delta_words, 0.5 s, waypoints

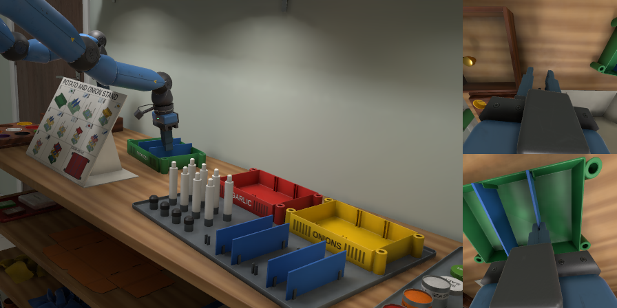R -194 467 1710, 12 99 8, 57 0 -82, 3. L -477 360 1996, 12 99 8, 56 0 -83, 28. Base. Camera 527, 2 27 96, 100 -6 0

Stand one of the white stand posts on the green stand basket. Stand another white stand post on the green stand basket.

R up 2 tipaway 0 open 25 L down 1 tipaway 0 B500500500
